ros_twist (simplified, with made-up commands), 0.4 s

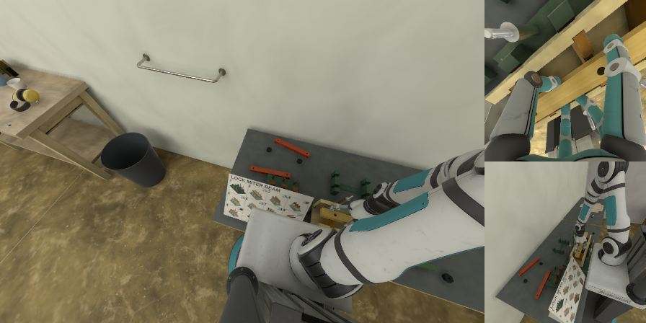R 280 -219 188, -11 -6 -99, -99 2 11, 35, tips 0 -25 146, 91 -30 145, 14 21 146, -14 21 145, -89 -29 145. Base. Camera 6 205 950, 48 15 -86, 29 -96 0

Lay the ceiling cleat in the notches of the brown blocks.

twist: {linear: {x: 0.003, y: 0.000, z: -0.022}, angular: {x: 0.00, y: 0.00, z: 0.00}}
gripper: {position: 0.020}
thumb: {thumb_x: 0.000, thumb_y: 0.000, thumb_z: 0.000}
index: {index_x: 0.000, index_y: 0.000, index_z: 0.000}
middle: {middle_x: 0.003, middle_y: -0.003, middle_z: 0.000}
ring: {ring_x: -0.003, ring_y: 0.000, ring_z: 0.000}
little: {little_x: 0.000, little_y: 0.000, little_z: 0.000}
cmd_vel: {linear: {x: 0.000, y: 0.000}, angular: {z: 0.000}}
